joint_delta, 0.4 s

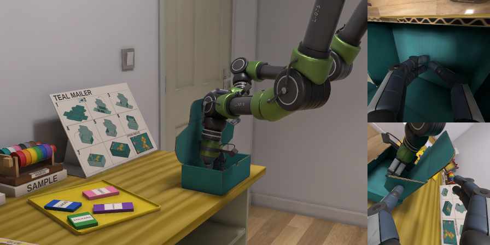R joints 5 22 68 37 -111 -60, 578 -76 203, 11 94 -33, 61 20 77, 101, tips 0 -61 146, 12 57 147, -12 57 147. L joints -21 10 71 -15 -84 -61, 510 33 21, 12 -42 -90, -6 90 -43, 1, tips 0 8 144, 12 -10 147, -12 -10 147. Torso joints 801. Base. Camera -249 1217 478, 59 -78 -20, -80 -60 1

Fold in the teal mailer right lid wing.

R458523457515546468473t500508499i500494500m500494500 L501503479495512503537t500536507i500500500m500500500 T499 B500500500
